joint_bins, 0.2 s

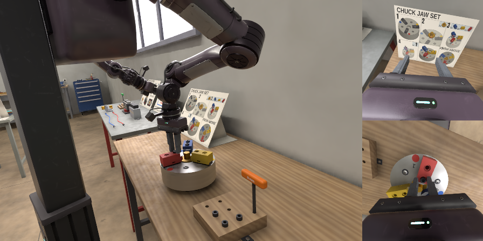R joints 51 19 -97 101 -77 -40 164, 280 -17 921, 0 0 -100, -8 100 0, 23. L joints 86 82 -131 106 11 -14 -95, 540 374 1060, 81 -15 -57, -18 -98 0, 70. Torso joints 935. Base. Camera -198 -628 1232, 63 73 -26, 74 -67 -10

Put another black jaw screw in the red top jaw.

134 130 126 136 124 132 126 64 128 128 128 128 129 128 128 162 129 128 128 128
